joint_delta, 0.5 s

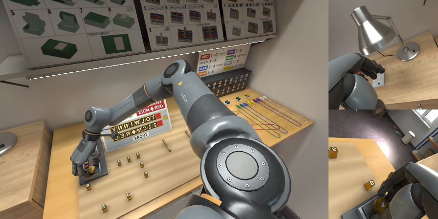R joints 82 61 -113 81 -26 46 81, 547 -141 934, 0 -1 -100, -8 100 -1, 33, tips 17 22 123, 26 72 124, 6 71 125, -13 40 67. L joints 64 65 -25 116 69 -102 52, 569 209 1302, 0 0 -100, -100 0 0, 96, tips 17 13 122, 29 -106 123, 6 -107 125, -18 -107 121. Torso joints 725. Base. Head -51 38. Camera 105 -66 1494, 50 -62 -61, -78 -63 0

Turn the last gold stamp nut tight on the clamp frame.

R501501499501500498502491t500505500i500496500m500495500r500500500 L500500500501500499501500 B500500500 E501500
